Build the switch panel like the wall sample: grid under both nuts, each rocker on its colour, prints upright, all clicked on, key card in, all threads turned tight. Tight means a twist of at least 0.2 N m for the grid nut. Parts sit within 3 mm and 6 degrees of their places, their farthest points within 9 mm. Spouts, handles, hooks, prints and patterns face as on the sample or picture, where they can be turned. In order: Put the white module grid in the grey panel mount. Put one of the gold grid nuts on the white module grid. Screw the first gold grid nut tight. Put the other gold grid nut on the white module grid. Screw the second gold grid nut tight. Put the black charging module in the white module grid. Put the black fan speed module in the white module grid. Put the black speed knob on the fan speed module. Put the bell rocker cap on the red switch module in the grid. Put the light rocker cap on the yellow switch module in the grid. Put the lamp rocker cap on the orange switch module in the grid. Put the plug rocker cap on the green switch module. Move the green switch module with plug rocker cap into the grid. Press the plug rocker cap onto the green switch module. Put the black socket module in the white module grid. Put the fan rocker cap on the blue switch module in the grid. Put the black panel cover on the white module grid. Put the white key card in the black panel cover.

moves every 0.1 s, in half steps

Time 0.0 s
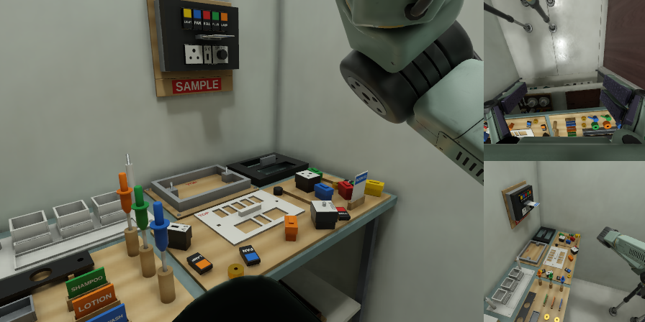C519 R512532256500600500416500447120e545504333

hold
R500494500
R500480500e500482500
R500464500e500464500
R500454500e500454500
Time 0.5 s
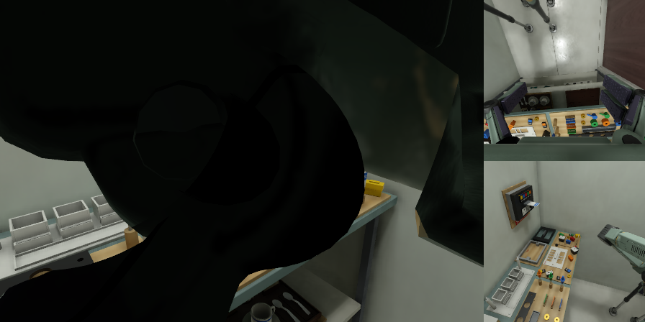C519 R512526256500600500416500446120e545500333

R500452500e500454500
R500458500e500456500
R500472500e499466503
hold
hold
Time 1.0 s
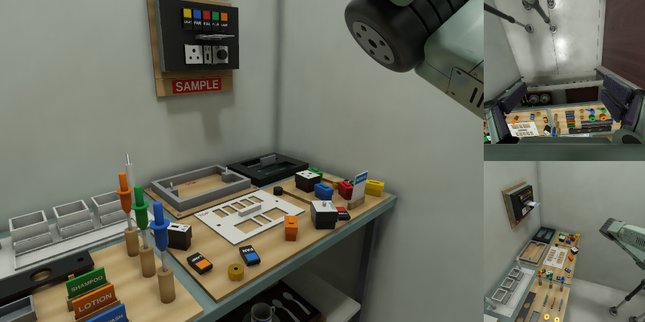C519 R512518256500600500416500447120e545491333

hold
hold
hold
B502500500
B510500500
B524500500
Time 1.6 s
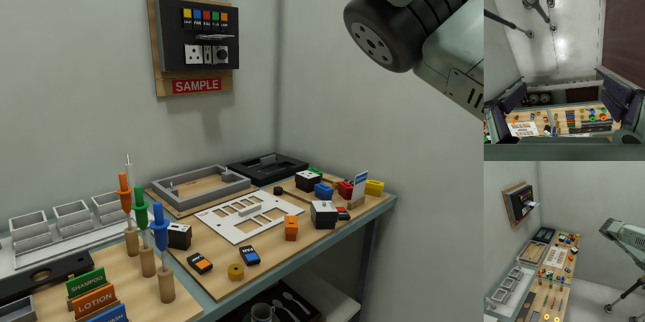C519 R511518257500600500416500446120e545491334

B539500500
B551500500
B556501500
B558501500
B556500500
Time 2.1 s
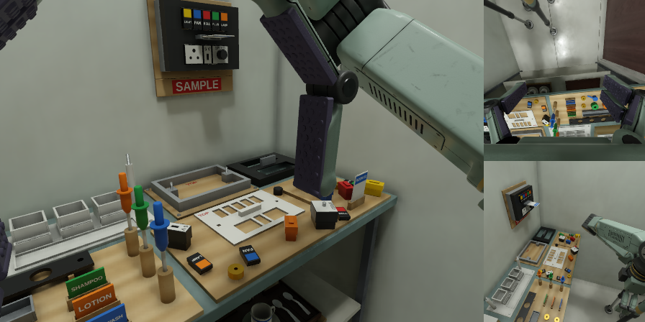C519 R497518279500600500416500447120e530491356

B548500500
B538500500
B524500500
hold
hold
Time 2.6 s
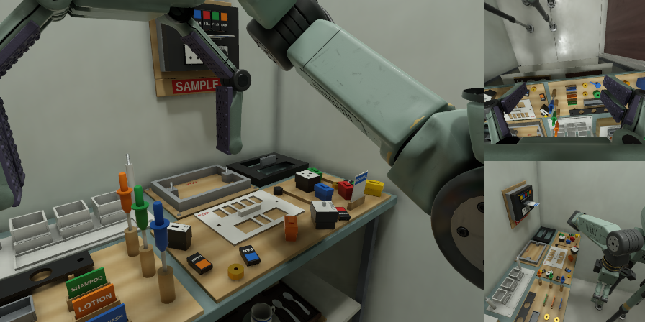C519 R487519295501600500416500447120e521491371

hold
hold
hold
hold
hold
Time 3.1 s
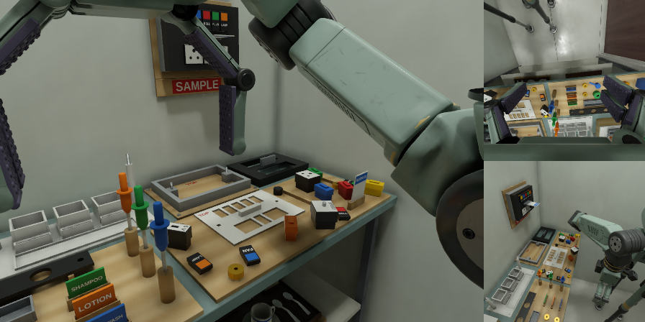C519 R488518294500600500416500447120e521491371

hold
hold
R502502503
R504504511
R507510528501500502500
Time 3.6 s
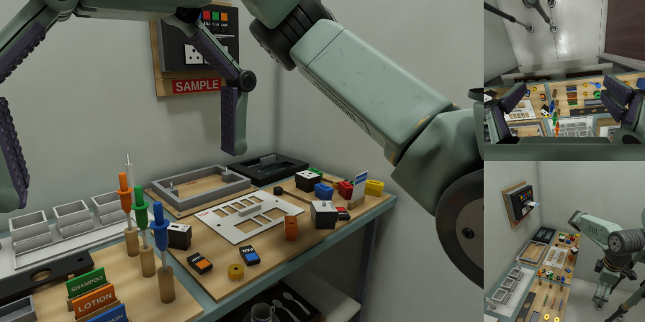C519 R488519295500600500415500447120e522491372

R511516549504502502500
R506520578512504505500
R501522601521504508500e570506540
R497518618528506512500e590492535
R497512625531508514500e601482526
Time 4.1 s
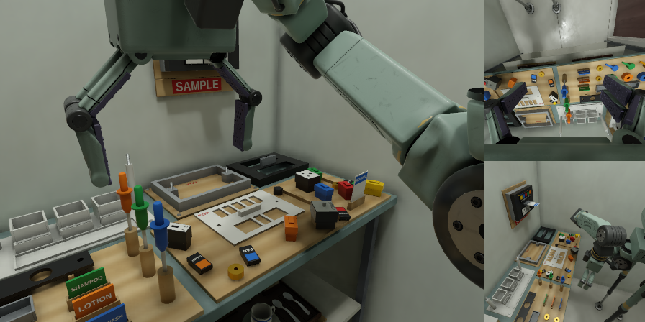C519 R489524317494599514414502450120e537495381

R495508630532508516500e603484521
R495504630534508515500e595490516
R497498629534508515500e598484505
R499492628535508516500e593490501
R502488629537508515500
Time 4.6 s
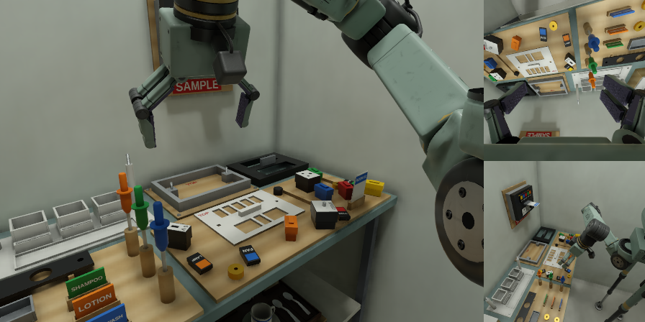C519 R488524352483589543410503457120e564492385

R503484624535508516500
R505480622535510516500
R506474617535510516500
R507468610535508516500
R506462596535508516500
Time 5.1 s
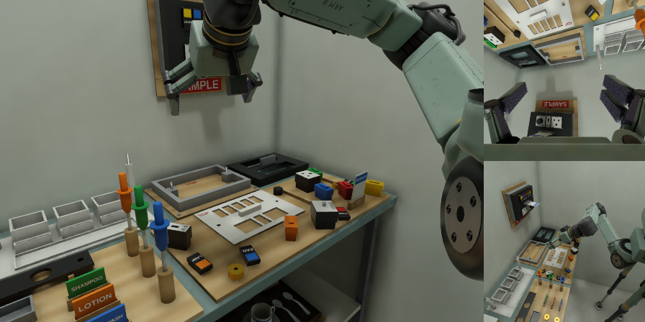C519 R490519384476568569406502466120e581496385

R504458570531506514500
R500458547526506513500
R497468527519504509500e507494496
R498482513
R499492503504500502500
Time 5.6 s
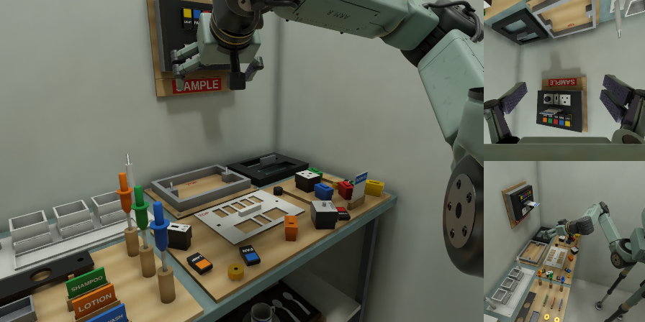C519 R490510396474551582405500470120e587494384

hold
hold
hold
R502506503500504500460
R508516509496508500460
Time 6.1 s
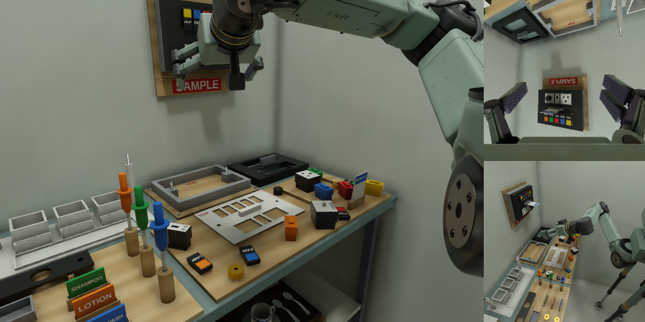C519 R491510396476550583404499472117e587494384

R517538518488518503460
R530562527482528506460
R536580530478536506460e497532515
R540590528474542506460e499520510
R538592522472544507460e502506503
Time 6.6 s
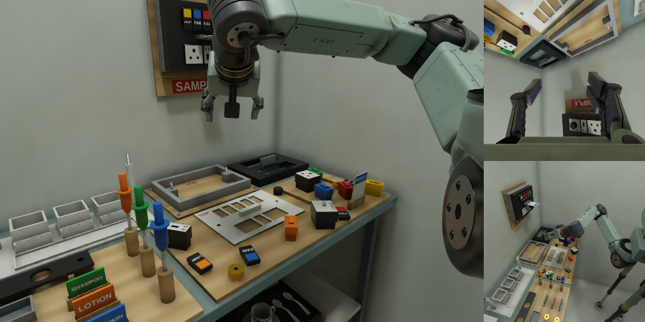C519 R499530403497565576400492503075e586499386

R538592517471546510460e500510504
R533592509471544510460e497504502
R527592503470544508462e492512507
R520586495472544507500
R516586491472544507500e485528514
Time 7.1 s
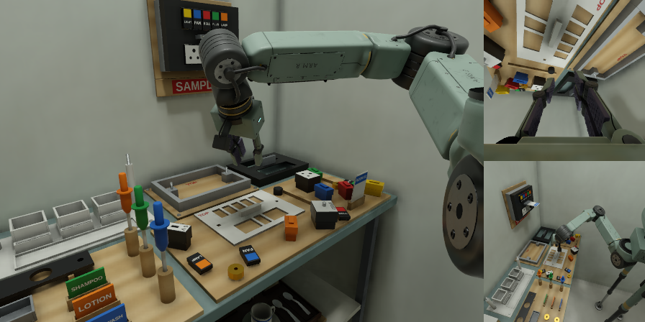C519 R507554404518583553412490546030e585503388

R509580488472544507500e486514508
R504576484473544509500e485524511
R496566481475540508500e487526513
R493554483479532508500e487508505
R494532490487520505500e494498501
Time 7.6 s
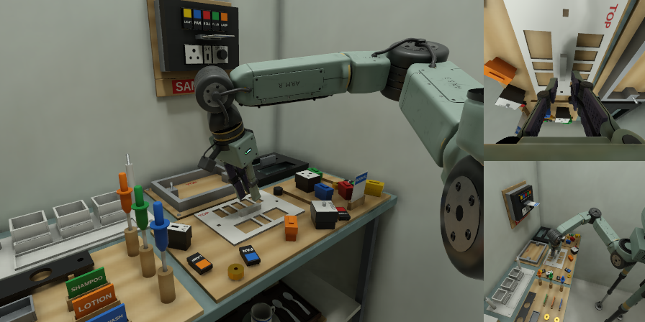C519 R507572400527593525434499575023e581507390

R499516494492510502500e498502501
hold
R500502500498502501500
hold
hold
hold
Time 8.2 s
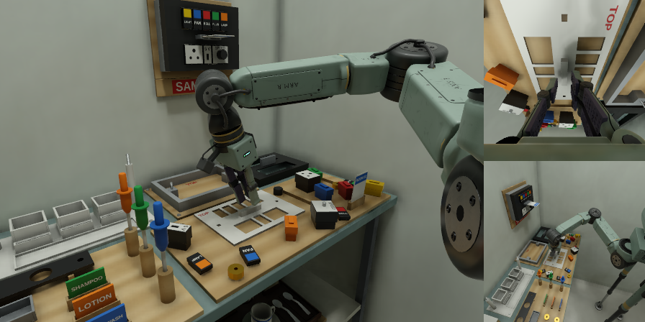C519 R507573400526594521437500578023e581508391

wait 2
R500510500
R500518500
R500524500502498499500
R500522500
R499514498
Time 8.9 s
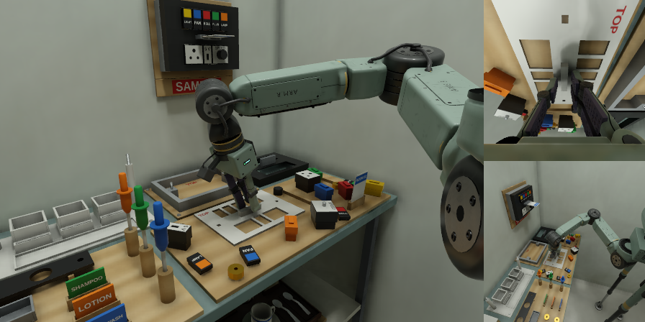C519 R507578400527594522436500577023e580510391

hold
R500500500
R500500500500500500483
hold
R500500500
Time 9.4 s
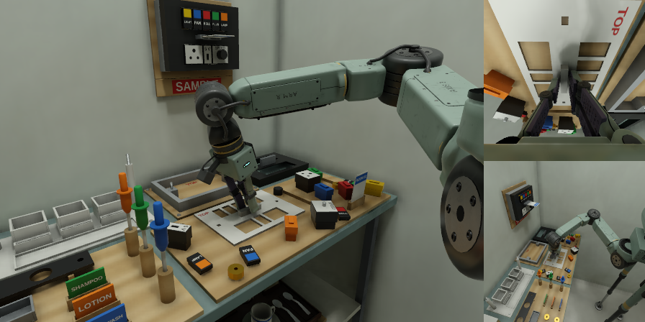C519 R507578400527594522436500577014e580510391

hold
hold
hold
hold
hold
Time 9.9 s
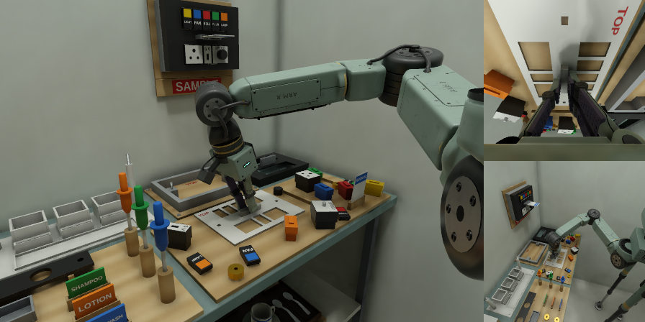C519 R507578400527594522436500577011e580510391

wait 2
R498484504
R490466511
R470444532
R449432555
R431450576
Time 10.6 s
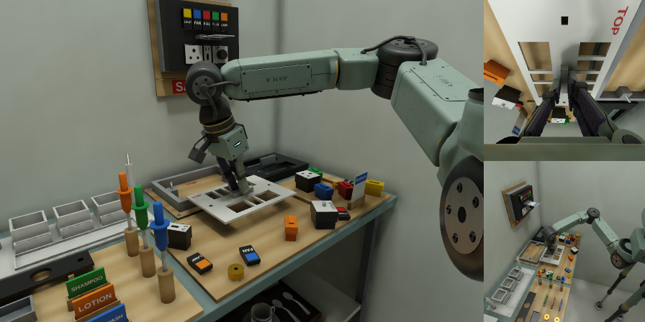C519 R501568407527594521436501577011e574506391

R421480586
R414496595
R416500594503500501500
R424500584
R439502566
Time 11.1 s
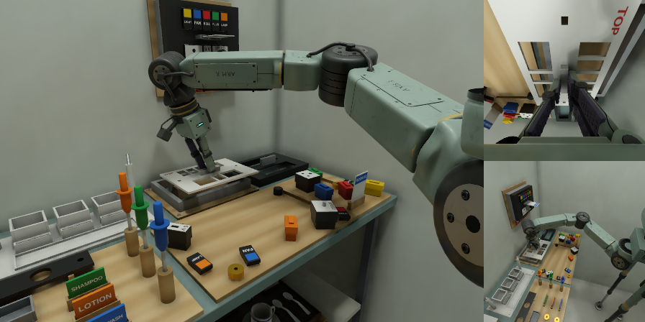C519 R479565430528594520437502578011e549510391

R462506541
R482510520
hold
hold
hold
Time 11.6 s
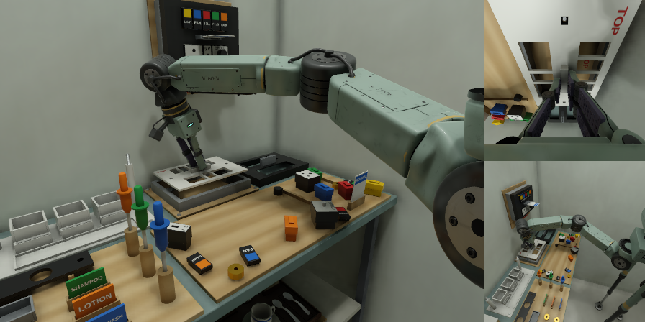C519 R474566436527594522437500577011e542512390

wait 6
R500502500
R500506500
R500510500
R500510500
R500506500
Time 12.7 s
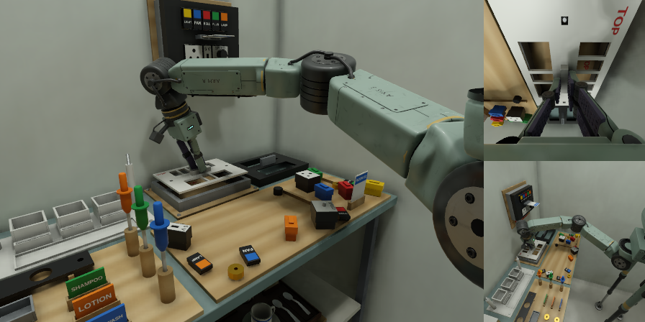C519 R474568436527594522437500577011e542513390

R500504500
hold
R500502500
hold
hold
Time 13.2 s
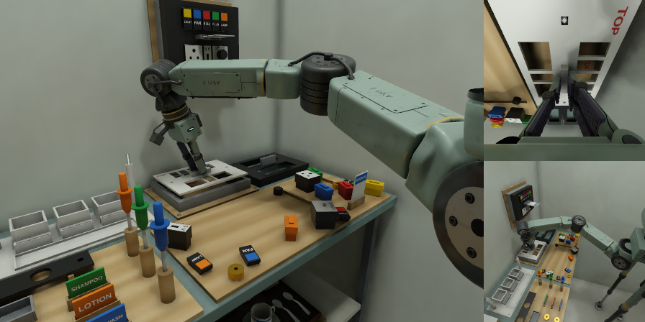C519 R474569436527594522437500577011e542513390

R500502500
R500506500
R500512500
R500514500
R502512499
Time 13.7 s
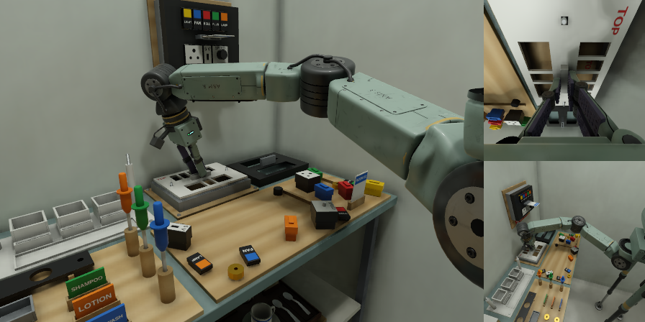C519 R474571436527594522437500577011e542514391

R502508499
R500504500
hold
hold
R500502500500500500510
hold
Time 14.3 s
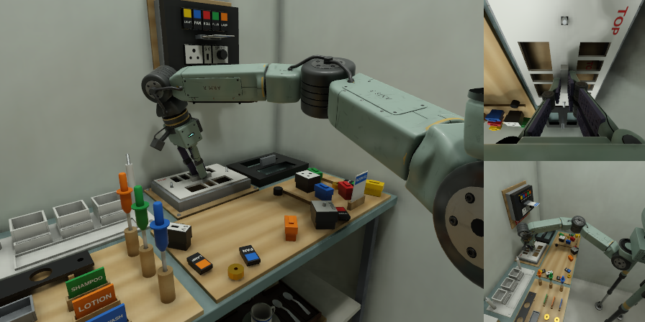C519 R474572436527594522437500577012e543515391

hold
hold
hold
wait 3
R500486500
R503474501
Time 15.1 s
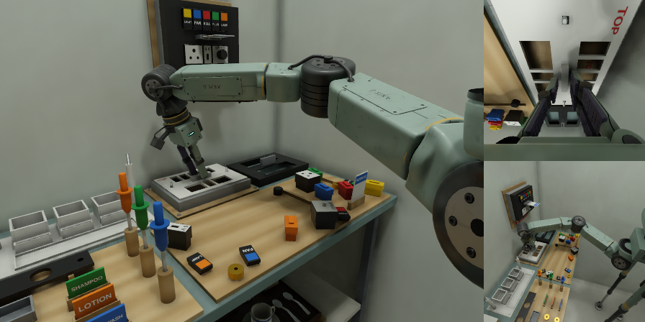C519 R474570436527594522437500577021e543514391

R513472499498498501500
R534480499498496504500
R564488499496494505500
R595496500492492507511
R616500499492488510500
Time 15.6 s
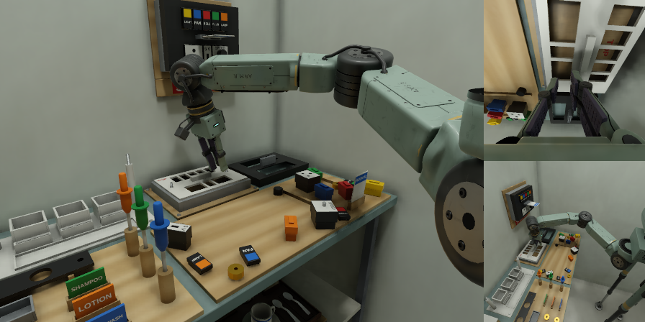C519 R491567435521596520432500574023e559510392

R617500498490486511500
R620498499489488509500e632508487
R622500498489488509500
R625500499489486509500
R625500499488486507500
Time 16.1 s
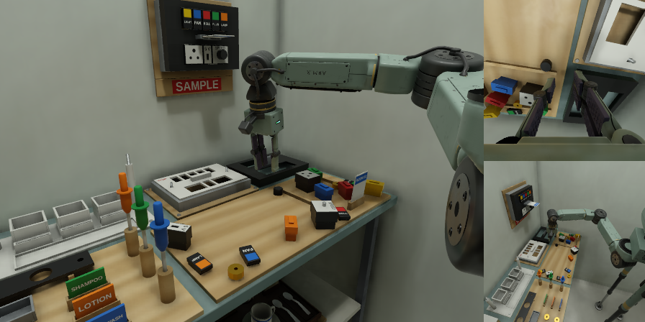C519 R523567435510599514423499564032e595512388

R622500498488488507500
R623502500488488507500
R620500499488488507500
R617500498488488507500
R608504499489488504500
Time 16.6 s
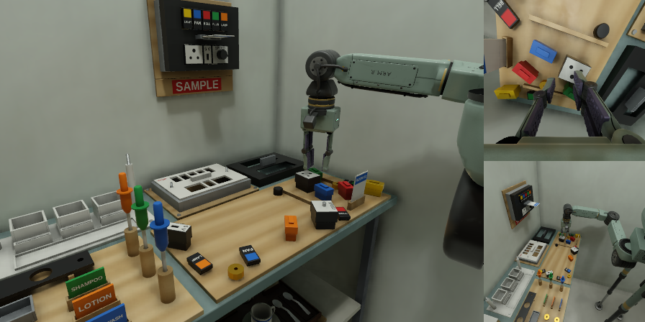C519 R556567434502600504416499555032e621516375

R592508499490490503500
R560526500494494501500
R531544501497496502500
R512542500
R503528501
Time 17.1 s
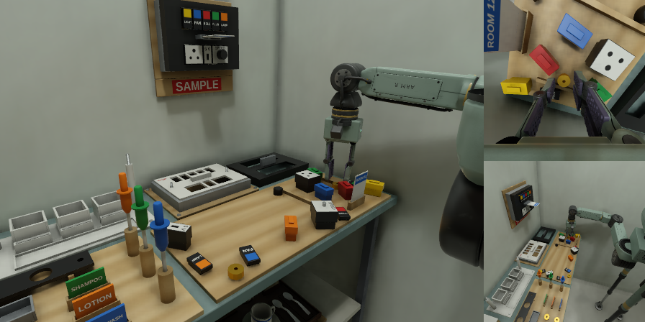C519 R567575434499600500414499551032e629522369

R500512500
hold
hold
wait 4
R499512498
R499522498
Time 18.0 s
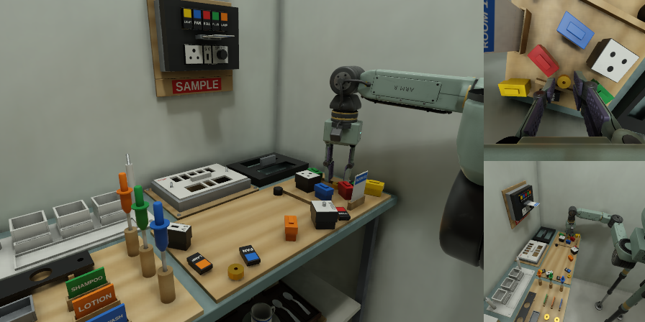C519 R567576434500600500414500551032e629523369

R500526500
R500522500
R500514500
hold
hold
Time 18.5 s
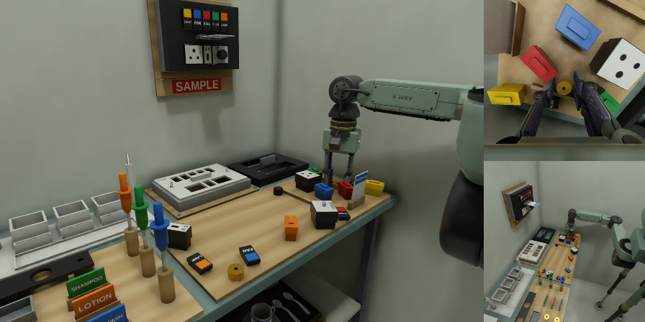C519 R567581434500600500414500551032e630526369

R500500500502500499484
hold
hold
hold
hold
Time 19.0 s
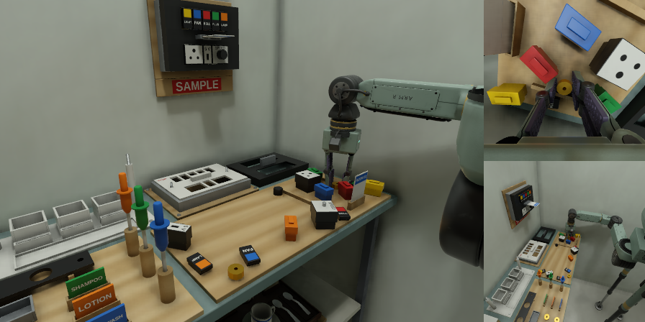C519 R567581434500600501414500551026e630525369

hold
hold
hold
hold
hold
R500484500
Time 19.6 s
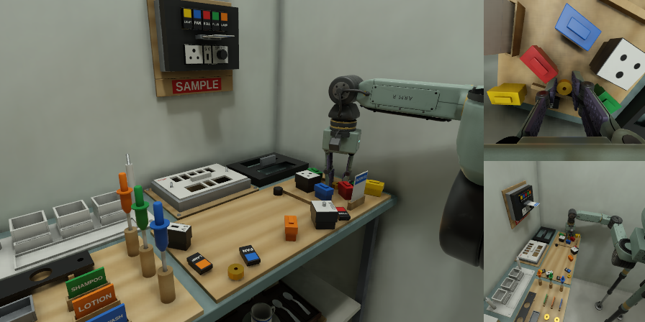C519 R567581434500600501414500551025e630525369

R500468500
R491446501500498500500
R479436503497492499500
R446450511500478500500
R417480516502466499500
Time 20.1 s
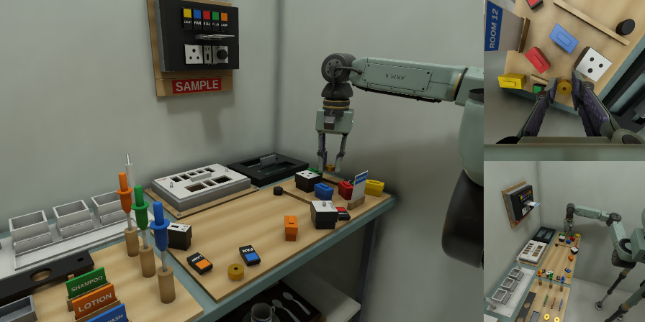C519 R559568436500600500409500541025e625519372

R391496520502458499500
R381500523502454499500
R377500524503450501500
R381500523503452501500
R379500523503450501500
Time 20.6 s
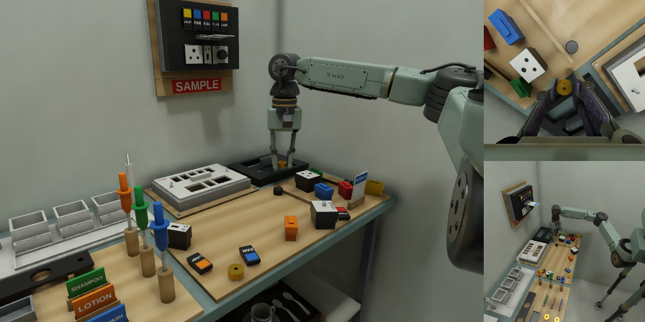C519 R527568442500600501400500498025e602519387

R381500523503452501500
R379500523503452501500
R383500522504452502500
R397500521504458502500
R415502517501466502500
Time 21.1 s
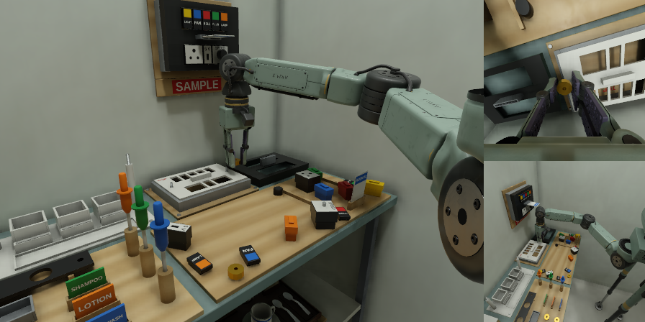C519 R497568447499600502409500457025e573520395

R451506511501480502500
R480508505503490501500
R498506504
hold
hold
hold
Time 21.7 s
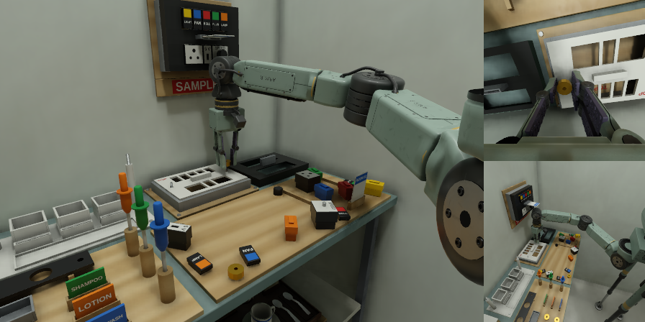C519 R493569449498600503413500451025e566521395

hold
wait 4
R500502500
R500504500498500501500
R500506500497500499500
R500506500
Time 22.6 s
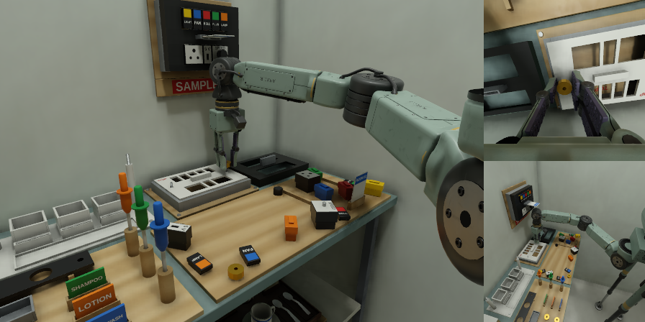C519 R493570449498600501413499451025e566521395

R499508498499500498500
R500512500
R500512500499500498500
R500510500
R500506500499500498500
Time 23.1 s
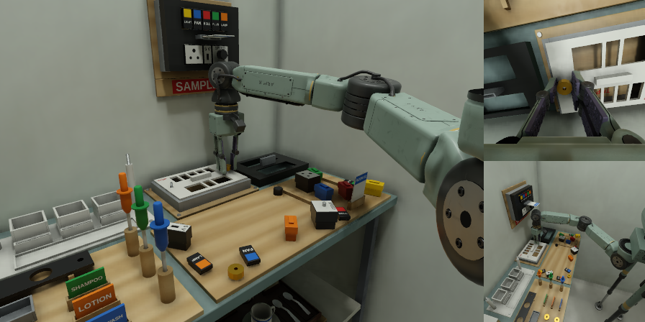C519 R493573448499600501413500451025e565522395

hold
hold
R500500500500500500500
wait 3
R500500500500500500510
R500500500500500500507
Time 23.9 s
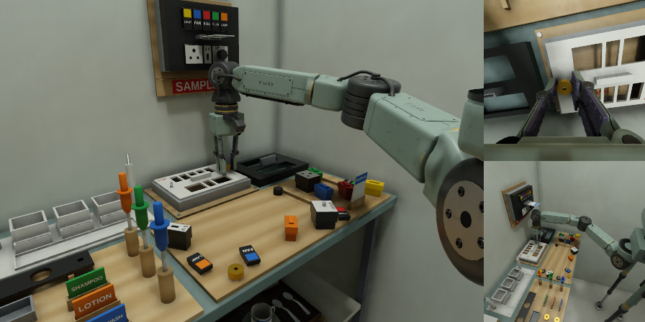C519 R493573448499600500413500451027e565522395

hold
hold
hold
R498502504
R494502510
R495502508499478498500
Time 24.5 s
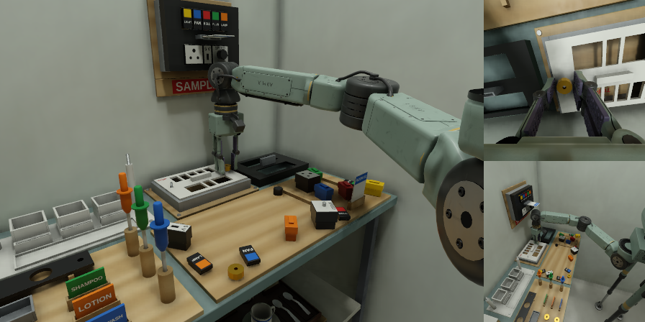C519 R492573449499600500413500451032e564523395

R499502503499454498500
R500500500500460500500
hold
hold
R500500500500504500486
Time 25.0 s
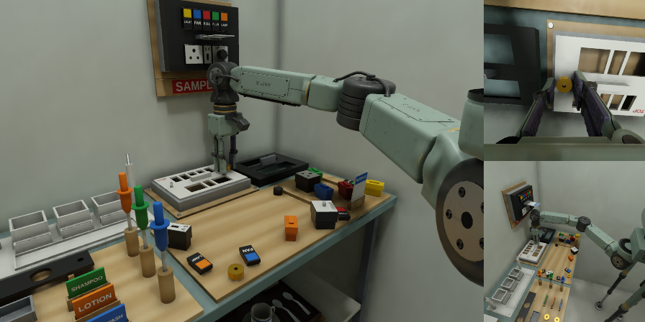C519 R492573450500600500427500432032e563523395

R500500500500514500500
R500500500500550500500
R500500500500588500500
R500500500500606500500
R500500500500608500491
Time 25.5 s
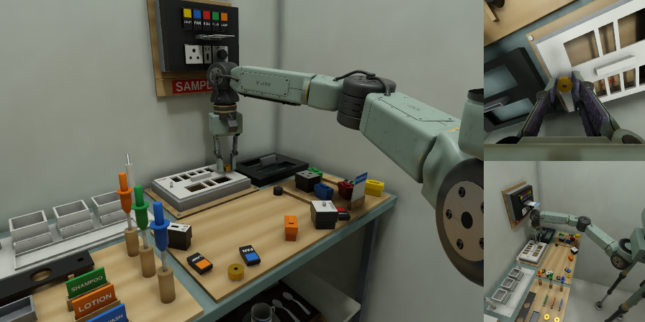C519 R492573450500600500402500480025e563522395

R500500500500610500500
R500500500500608500500
R500500500500610500500
R500500500500606500500
R500500500500608500500
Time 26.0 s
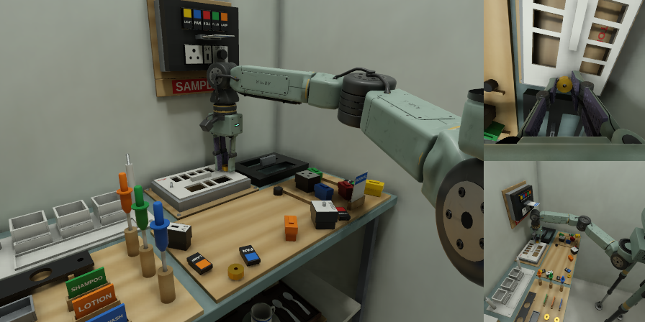C519 R492573450500600500431500572024e563521395

R500500500500610500500
R500500500500608500500
R500500500500608500500
R500500500500608500500
R500500500500610500500
